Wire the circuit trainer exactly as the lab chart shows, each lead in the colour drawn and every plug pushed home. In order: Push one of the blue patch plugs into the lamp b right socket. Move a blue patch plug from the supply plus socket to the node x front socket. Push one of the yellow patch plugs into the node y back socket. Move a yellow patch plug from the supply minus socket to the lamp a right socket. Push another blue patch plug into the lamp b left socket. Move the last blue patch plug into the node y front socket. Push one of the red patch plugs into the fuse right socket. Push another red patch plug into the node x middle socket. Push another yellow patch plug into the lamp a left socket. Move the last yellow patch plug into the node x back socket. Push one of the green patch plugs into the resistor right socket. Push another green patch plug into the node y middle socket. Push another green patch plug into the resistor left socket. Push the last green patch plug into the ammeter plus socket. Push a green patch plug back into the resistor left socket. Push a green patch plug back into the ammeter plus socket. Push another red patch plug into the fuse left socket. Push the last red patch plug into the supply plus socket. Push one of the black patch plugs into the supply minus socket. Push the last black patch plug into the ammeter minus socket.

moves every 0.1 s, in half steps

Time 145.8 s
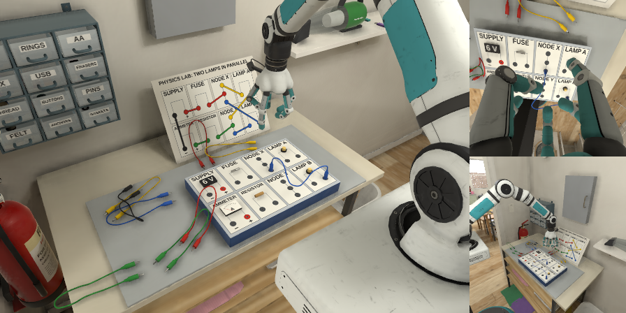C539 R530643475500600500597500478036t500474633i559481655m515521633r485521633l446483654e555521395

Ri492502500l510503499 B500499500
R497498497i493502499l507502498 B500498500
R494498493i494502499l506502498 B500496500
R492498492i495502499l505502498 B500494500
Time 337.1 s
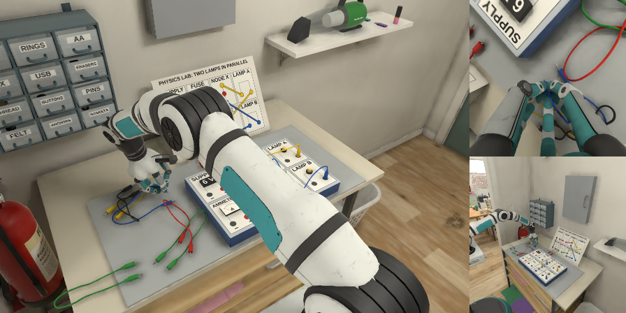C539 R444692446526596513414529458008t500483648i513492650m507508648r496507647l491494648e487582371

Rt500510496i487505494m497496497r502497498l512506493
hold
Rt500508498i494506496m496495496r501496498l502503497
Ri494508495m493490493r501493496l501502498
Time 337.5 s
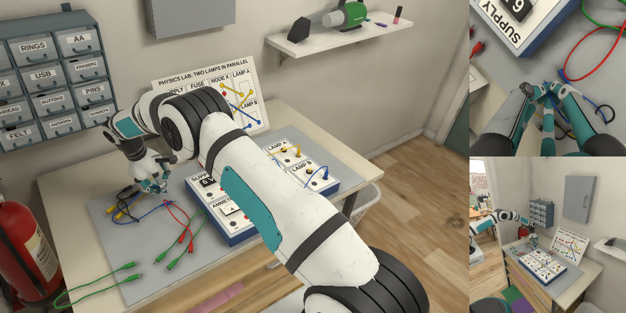C539 R444692446526596513414529458007t500488648i512494650m507510648r495509647l490497648e487582371

Rt500508497i494508495m491488491r502489494l501502497
Rt500512495m493488492r503486492l505503496
Rt500517492i494505496m495488493r506485490l509503494
Rt500521489r508485490l510503494
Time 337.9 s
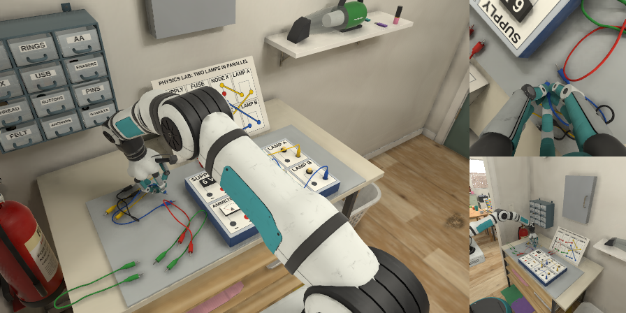C539 R444692446526596513414529458005t500489648i513498649m504510647r494507647l489497647e487582371

hold
hold
Rt500504497r503496498l505501498
Rt500507494i494504496r505494496
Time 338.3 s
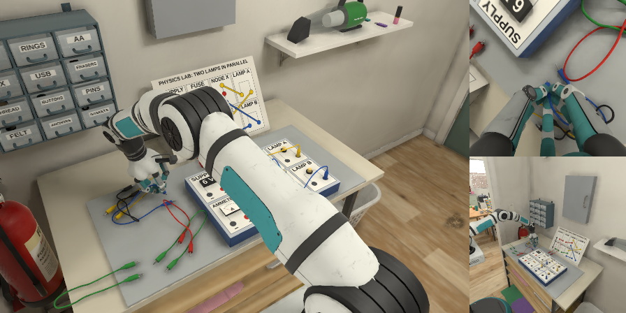C539 R444692446526596513414529458006t500489649i513499649m504510648r494509648l489497647e487582371

Rt500508492i494505496r506490494
Rt500512489r508487491
Rt500515488i495505496r508488491
Rt500517488r509488490
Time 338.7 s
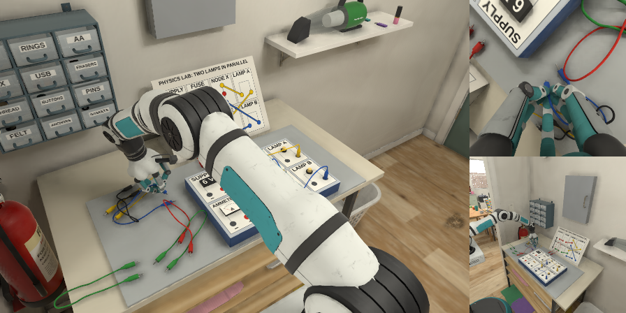C539 R444692446526596513414529458002t500491644i512501647m504509647r495507647l491496647e487582371

Rt500519490r510487489
Rt500515495i495504496
Rr509486489
R504498499498500507500t500514495r508485489
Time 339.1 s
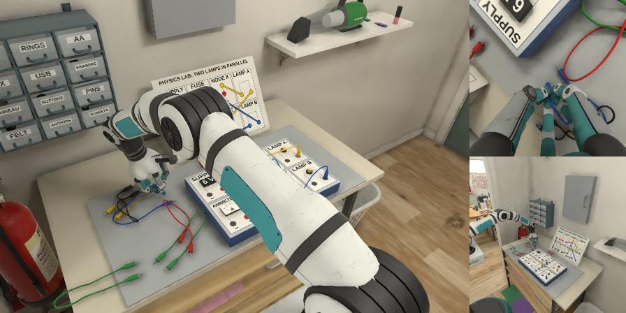C539 R444692446526596512414529458002t500493647i513502647m504510648r496508647l488497648e487582371

R504500501494500514500
R509500504491500519500
R510502506489500522500
R513502509489500522500t500500496i495503496r501495498
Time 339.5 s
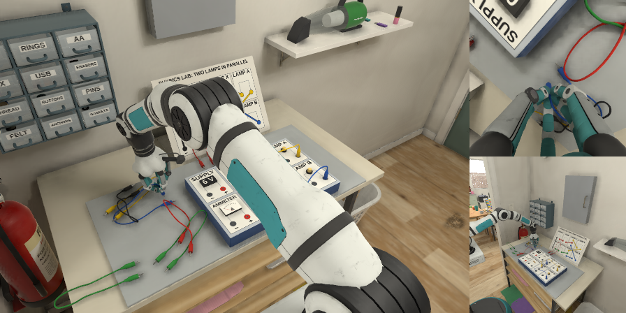C539 R445692447512599506411514457002t500493648i512503646m504511648r496508647l488497648e491579373

R516500512489500522500t500494498i495504496r502492496
R514500513492500517500t500492498r503490495
Rt500498495
Rt500504498r503497498
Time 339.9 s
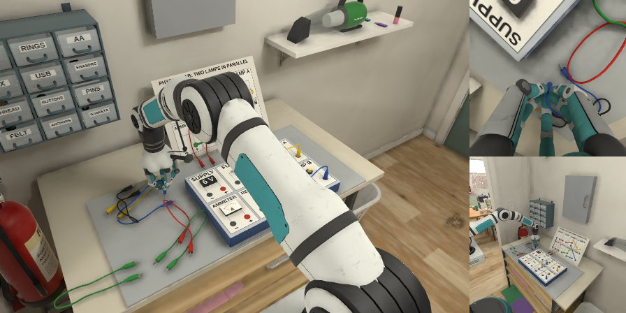C539 R446692449503600502410504456004t500486645i512502646m504507646r494504646l489493648e495578376

Rt500507499r503500499
Rt500511500r503501499
Rt500511499
R502498499t500511499
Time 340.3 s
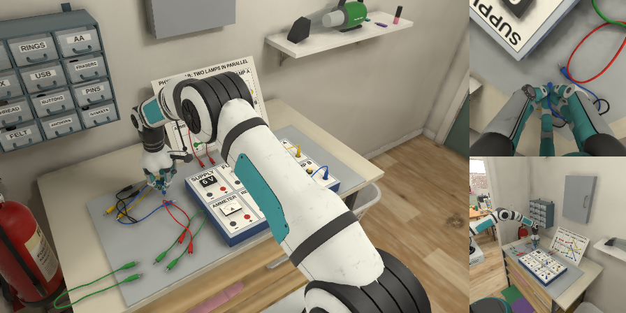C539 R446692449503600502410504456003t500492648i513503646m504510647r493507647l488496649e495578375

Rt500514496
Rt500512494i493495499m499492497
Rt500511490m499487494
Rt500500496i491492499m498481491r503496498
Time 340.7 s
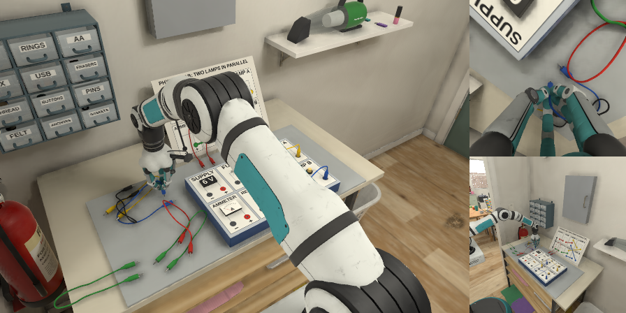C539 R446691449503600502410504456003t500493647i511501647m505511648r494508647l488497648e495578375

Rt500495497i487491497m499479490r505493496
Rt500498495i487491497m499480489r504495497
Rt500505492i486495495m497483489r502497498l506503497
hold
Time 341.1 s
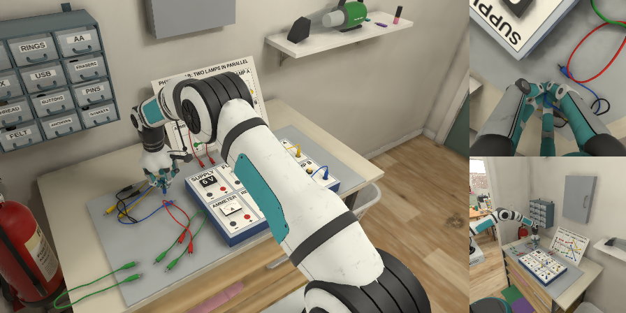C539 R446692449503600502410504456003t500485645i507490648m508499644r497505645l489496648e495578375

Rt500509500i499508497m496506501r499500500l509504495
Rl513505492
Rl515505491
Rt500508498i495506496m496501500r500497499l516504490
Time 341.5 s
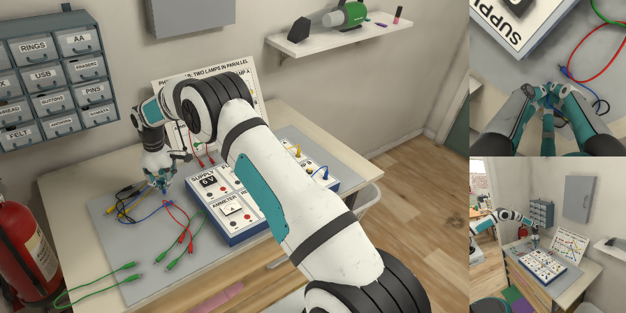C539 R446691449503600502410504456003t500490647i510495648m507506646r496508646l491499647e495578375

Rt500510496i495504497m493499499r500493498l517502490
Rt500513494m490497497r500490497l517500489
hold
Rt500503497i495501497m497496497r501495497l504498498
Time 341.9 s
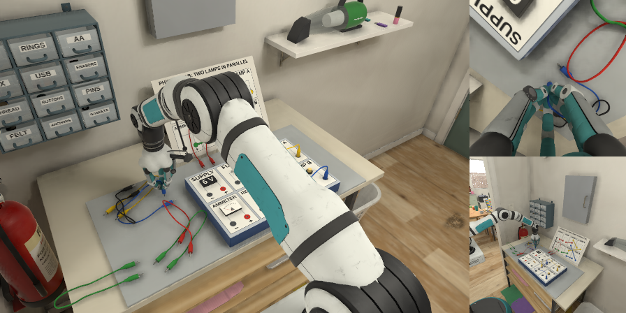C539 R446691449503600502410504456002t500492648i510498647m505509648r494508648l491499647e495578375

R504502499t500504495i492501496m497493495r503493495l506498497
R506498500t500505493i488501494m498492495l509498496
R519478501t500509491i486503492m496491493r505491493l512499493
R533452506500502500500t500512491i485504491m495490493r507490492l515501491
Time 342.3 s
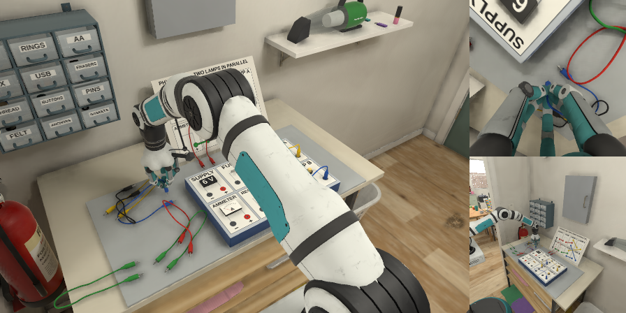C539 R449689449503600502410504457002t500490645i508496647m505506646r495507646l491496647e496576375

R544430509501504502500t500516491i485506490m493490492r508489491l517502490
R552422508501506502500
R554418508500506500500
R550416507498506501500t500503501i497502498m498498499r502497499l504501498
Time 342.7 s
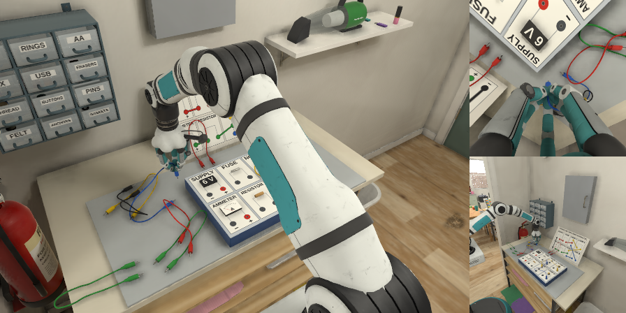C539 R458675451503600502408503460001t500492645i508497646m505507646r495508646l491497647e503564373

R543414505498506501500t500505501i496502497m497496499r503494498l507502497
R538410502500506500500t500507500i494502496m495494498r505491497l509503495
R529406500500508500500t500509497i491503494m494491495r506489494l513503493
R522406496498508501500t500510494i489503494m492488492r507486491l516503490
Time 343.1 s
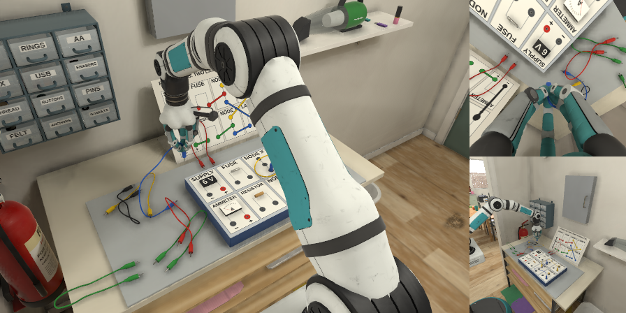C539 R466653452502600502406502465002t500492649i508498646m505508648r495508648l491498647e510553368

R515406494498508501500t500511490i488503493m492487491l517503489
R510404491500508500500
R507402488500508500500
R505404488498508501500t500503498i498501499m498498497r502497497l504501498
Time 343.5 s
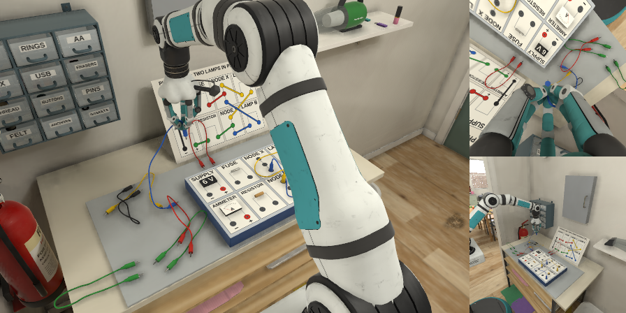C539 R467633450502600501404502471001t500492646i508498646m505507648r495507648l491497647e513545363

R505404488501508504500t500505498i496501498l506502496
R506404490505508505500t500507497i494501497l509502494
R507404488510508508500t500510496i492502496m496495495r503493495l510502493
R507404488515508508500t500511494i490502495m494492493r504490493l513502492
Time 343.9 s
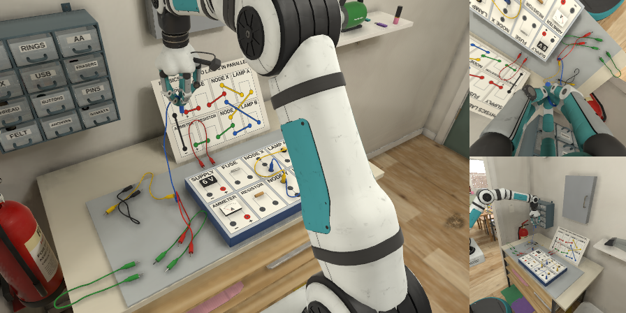C539 R468613448497600507403499477003t500493647i508498646m506509647r494509647l491498646e517538355

R513404486515508510500t500511494i489502494m492489492r505487492l515502491
R523408487513508511500
R546422494508506506500
R565440496502506501500
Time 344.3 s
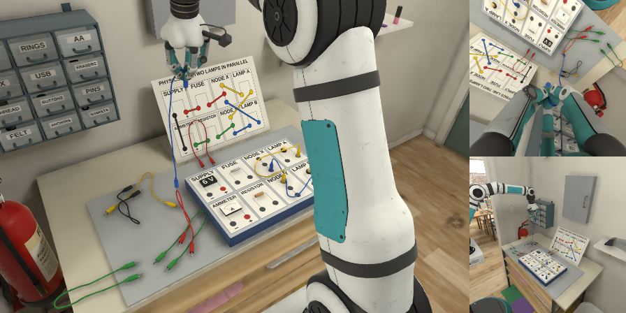C539 R474595446493598516402496481002t500493647i507499646m505508646r494509647l492498646e524530346

R581468500500506500500
R586488503499506498500
R580502503
R565504503499502498500
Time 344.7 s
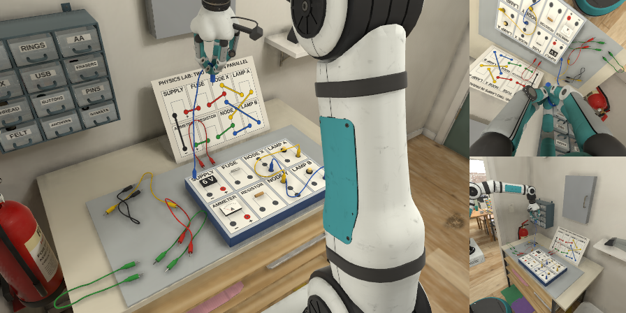C539 R491593447494599516401496485002t500493647i507499646m505508646r494509647l492498646e530527342

R549504503497502497500t500501499i498499499m498496499r503495498l504500499
R534502503495502497500t500501497i497499498m496493497r505491495l506500498
R519502501i495499497m495490496r507488494l508500496
R508500498498500499500t500505495i493500496m493489494r508487492l511501494
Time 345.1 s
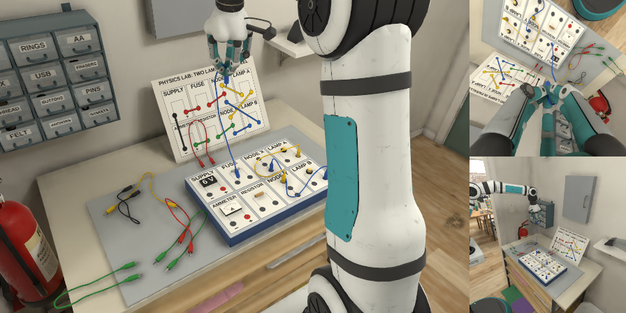C539 R497594447495599513401497486002t500490646i508496646m506506647r495506647l491496647e532527342

R503498497499500498500t500508494i491502495m492488492r509487490l514503492
Rt500513493i489504493m491490491l515505490
hold
hold
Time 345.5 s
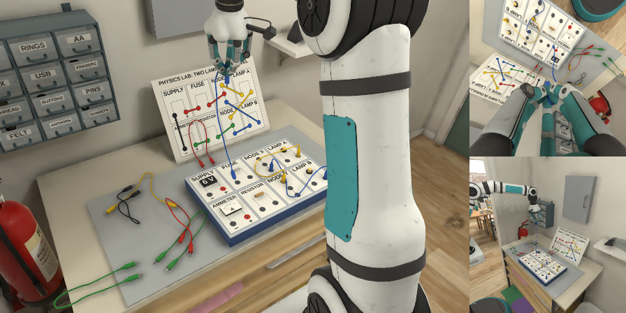C539 R497594447496599513401498486001t500491646i508496646m506506647r495507647l492496647e532527342

hold
hold
Rt500504500i497502499m497499498r502498498l503502498
Rt500506499i495503498m495498496r504496496l505503497
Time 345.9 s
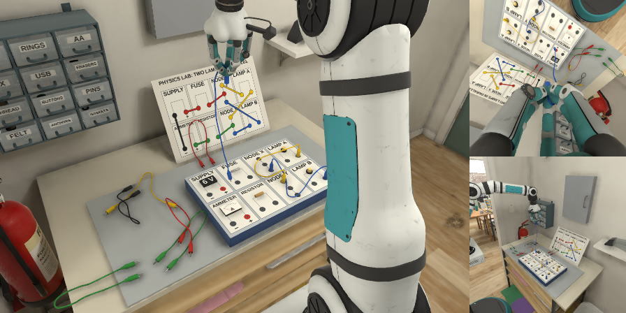C539 R497594447496599513401498486002t500492647i508497647m506507647r494508647l491497647e532527342

Rt500508498i493504497m494496495r505494495l507504495
Rt500509496i491504495m493494494r506492494l510504493
Rt500510494i489503494m491490492r508488491l513504491
Rt500509492i488502493m490487490r509485489l515503490
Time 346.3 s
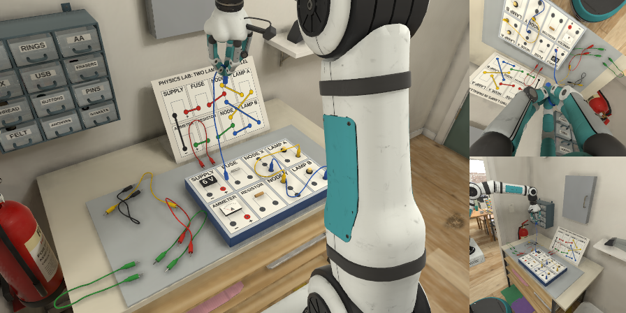C539 R497594447496599513401498486002t500494647i508499647m505509647r495509647l492499646e532527342

hold
hold
Rt500501500i498500498m498496499r503495498l503500499
Rt500502500i496500497m496494497r504492496l506500498
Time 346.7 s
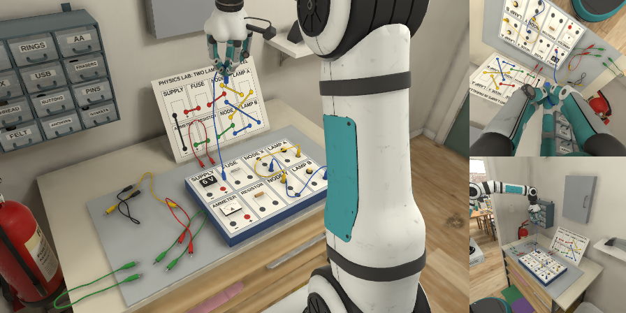C539 R497594447496599513401498486003t500492646i508498647m506508647r494508647l491498647e532527342

Rt500504499i495500496m495491495r506489494l508500497
Rt500507497i492501495m493489493r508487491l511501495
Rt500509495i490502494m491488492r509486490l513503493
Rt500511493i488504493m490488490r510487489l515504491
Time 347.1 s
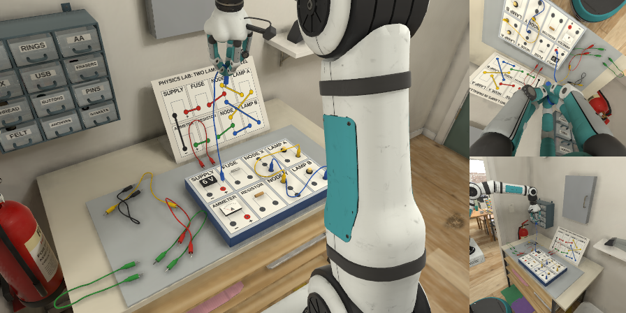C539 R497594447496599513401498486001t500491647i508497646m506506647r495507647l492496647e532527342

hold
hold
hold
hold
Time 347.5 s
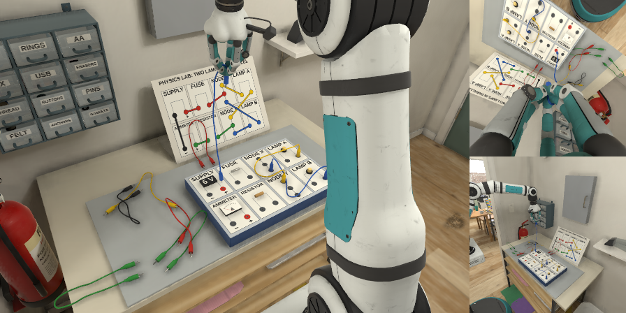C539 R497594447496599513401498486001t500491647i508497646m506506647r495507647l492496647e532527342

hold
hold
hold
hold
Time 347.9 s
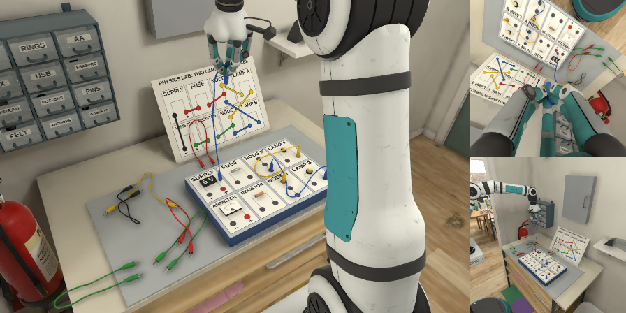C539 R497594447496599513401498486001t500491647i508497646m506506647r495507647l492496647e532527342

hold
hold
hold
hold
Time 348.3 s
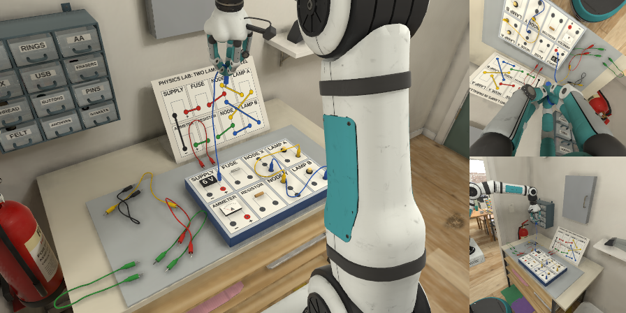C539 R497594447496599513401498486001t500491647i508497646m506506647r495507647l492496647e532527342

hold
hold
hold
hold
R495518497
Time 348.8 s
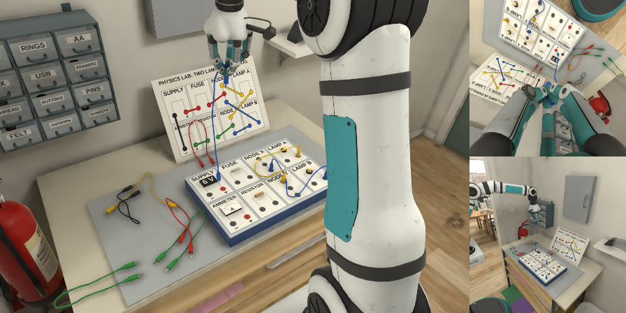C539 R497594447496599513401498486001t500491647i508497646m506506647r495507647l492496647e532527342

R489542499
R494566500498500501500
R506580500
R537580504498500501500
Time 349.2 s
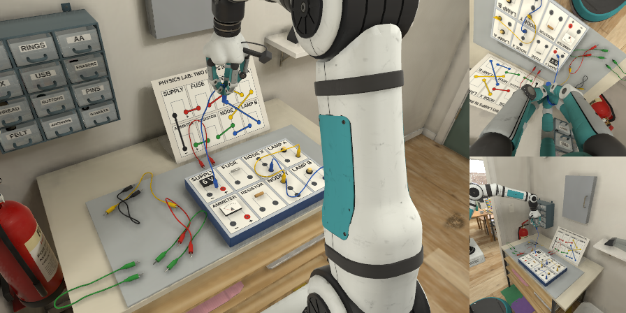C539 R497609448496599512401498486001t500491647i508497646m506506647r495507647l492496647e531528344

R564570507498500499500
R583562508498500499500
R587558507496500499500
R588556505496500499500
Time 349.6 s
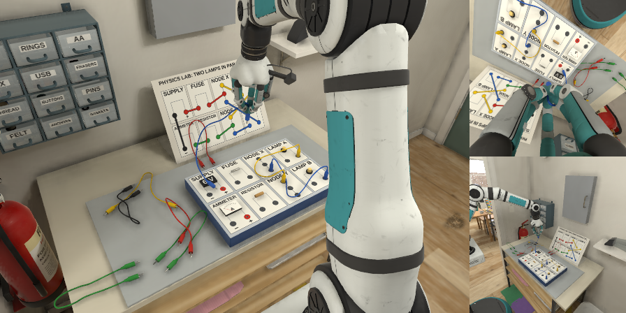C539 R514623449496600509401498486001t500491647i508497646m506506647r495507647l492496647e534529348

R590554502498500499500
R589552500497500497500
R589554498495500497500
R589554498
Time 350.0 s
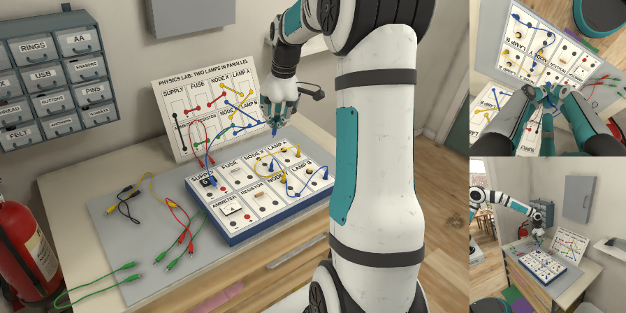C539 R533635450498600506401498486001t500491647i508497646m505506647r495507647l492496647e540531352

R589556498498500499500
R586556495497500497500
R585558493495500497500
R583560492
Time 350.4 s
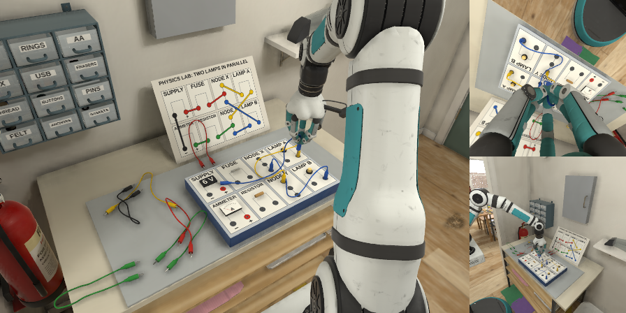C539 R551648449498600503401499486001t500491647i508497646m505506647r495507647l492496647e546535358

R580564488498502499500
R570570489498502499500
R556576491498500499500
R536574494
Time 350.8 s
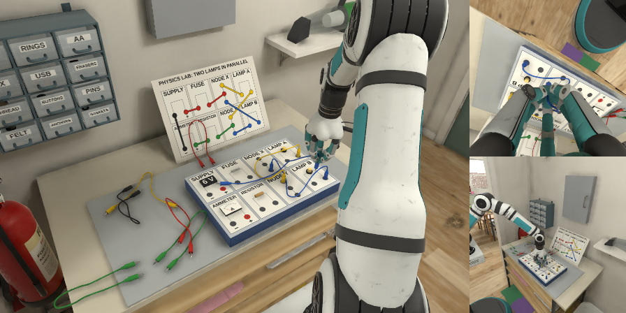C539 R565664447499600501401499486001t500491647i508497646m505506647r495507647l492496647e552540364

R518568497499500498500
R507554496499500498500
R501538498499500498500
R499518498
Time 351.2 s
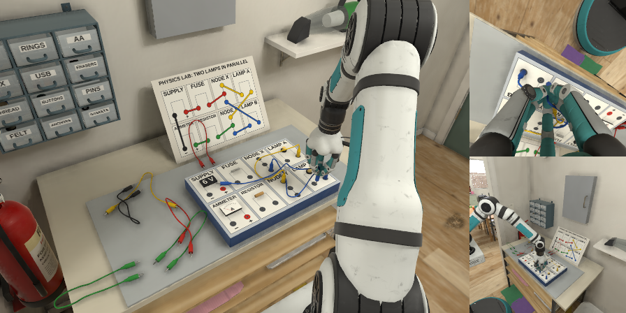C539 R566675447500600500401500486001t500491647i508497646m505506647r495507647l492496647e554546370

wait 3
R499498498
hold
R497498497
hold
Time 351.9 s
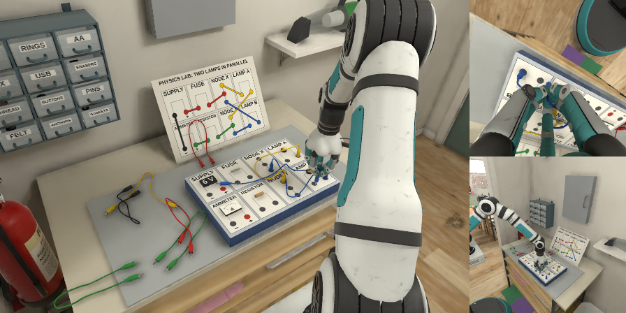C539 R566675447500600500401500486001t500491647i508497646m505506647r495507647l492496647e554546370

hold
hold
hold
R502504516
R506510529
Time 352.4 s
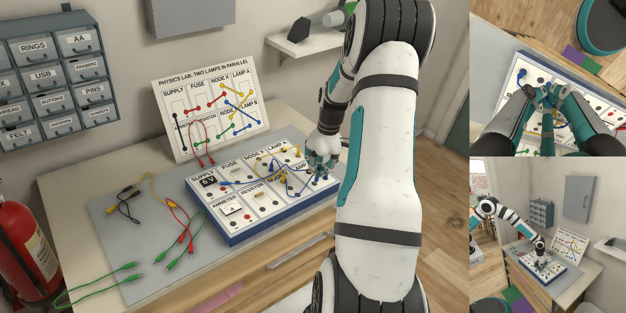C539 R566675448500600500401500486001t500491647i508497646m506506647r495507647l492496647e554547371

R507518527
R506516515
R504510505
hold
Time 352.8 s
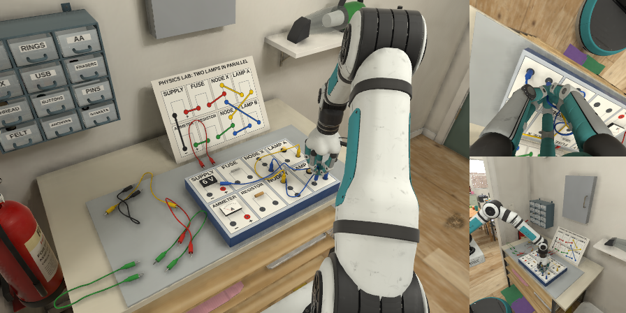C539 R567679453500600500401500486001t500491647i508497646m505506647r495507647l492496647e554551375

hold
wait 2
R499500496
R497502497
R498502499
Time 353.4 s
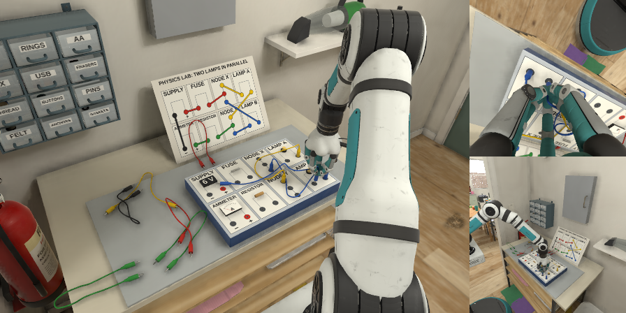C539 R567679453500600500401500486001t500491647i508497646m505506647r495507647l492496647e554552375

R498502499
R498502499
R498502499
R498502499
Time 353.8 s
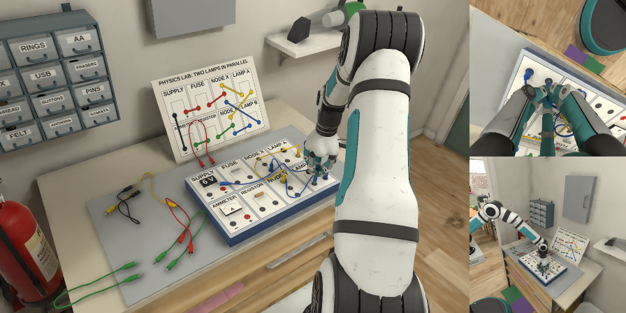C539 R566680453500600500401500486001t500491647i508497646m505506647r495507647l492496647e554552375

R499502498t500504498i497502499m497499498r502498498l503503497
R499502498t500506496i496503498m496498497r504496496l505504496
R499502496t500508495i494504497m494497496r505494495l505505495
R498502494t500510494i492504496m492494494r507491493l508505494
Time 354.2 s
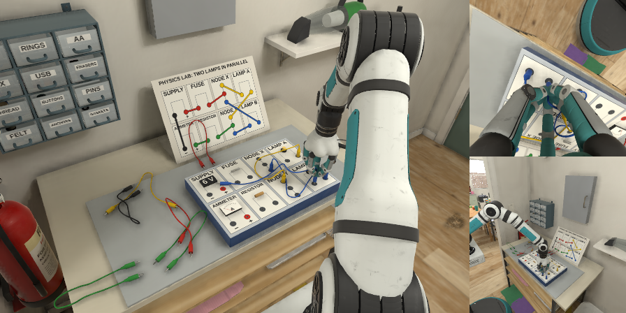C539 R566680453500600500401500486002t500492646i508498646m505508647r494508647l491498647e554552376

R500502494t500511493i490504495m491491493r509488491l510505493
R500502494t500511493i489503493m490489492r509487491l513504492
hold
hold
